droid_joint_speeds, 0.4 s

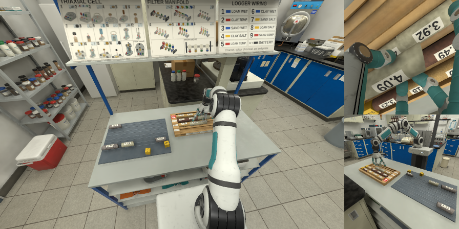R joints 20 49 71 1 58 -19, 698 -225 960, 5 0 -100, 100 -2 5, 33, tips 0 -27 146, 90 -29 145, 12 20 145, -13 20 146, -89 -29 145. Torso joints 711. Base. Camera 26 170 1664, 72 -14 -68, -18 -98 0

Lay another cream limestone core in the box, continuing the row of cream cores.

[0.32, 0.30, -0.51, 0.01, 0.21, -0.32, 0.89, 0.000, 0.000, 0.000, 0.000, 0.000, 0.000, 0.000, 0.000, 0.000, 0.000, 0.000, 0.000, 0.000, 0.000, 0.000, 0.000, 0.000, 0.000, 0.000]
